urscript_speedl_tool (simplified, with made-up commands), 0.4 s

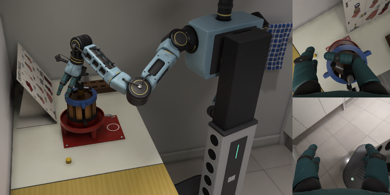R 556 1254 1616, 67 72 -19, -41 13 -90, 112, tips 19 -66 131, 19 66 131, -19 66 131, -19 -66 131. L -309 783 1357, -30 95 8, 22 -1 97, 30, tips 18 -25 104, 19 -71 129, -19 -71 129, -19 31 132. Base. Camera 1857, 2 52 85, 100 -3 0

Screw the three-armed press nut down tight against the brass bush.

right: speedl(in_tool([0.000, 0.000, 0.000, 0.00, 0.00, 0.00]), a=5)
right: rq_move(0)
right: set_thumb([0.000, 0.000, 0.000])
right: set_index([0.000, 0.000, 0.000])
right: set_middle([0.000, 0.000, 0.000])
right: set_ring([0.000, 0.000, 0.000])
left: speedl(in_tool([0.030, -0.056, -0.049, 0.02, -0.01, 0.01]), a=5)
left: rq_move(113)
left: set_thumb([0.000, 0.127, 0.068])
left: set_index([0.000, 0.046, 0.005])
left: set_middle([0.000, 0.048, 0.006])
left: set_ring([0.000, -0.033, -0.002])
set_base([0.000, 0.000, -0.002])
